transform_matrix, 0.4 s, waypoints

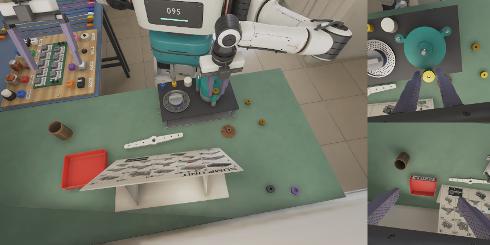R 418 -321 1124, 46 14 -88, -30 95 0, 128. L 331 186 970, 0 0 -100, -34 94 0, 35. Base. Camera 769 166 1572, -43 -11 -90, -18 98 -3
right matrix: -0.837 -0.298 0.459 0.418 -0.262 0.955 0.141 -0.321 -0.480 -0.002 -0.877 1.124; gripper: 0.128
left matrix: -0.941 -0.340 -0.001 0.331 -0.340 0.941 -0.002 0.186 0.001 -0.001 -1.000 0.970; gripper: 0.035
base: 0.000 0.000 0.000

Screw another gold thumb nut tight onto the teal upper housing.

right matrix: -0.837 -0.298 0.459 0.418 -0.262 0.955 0.141 -0.320 -0.480 -0.002 -0.877 1.125
left matrix: -0.889 -0.457 0.000 0.326 -0.457 0.889 -0.003 0.204 0.001 -0.003 -1.000 1.016; gripper: 0.038
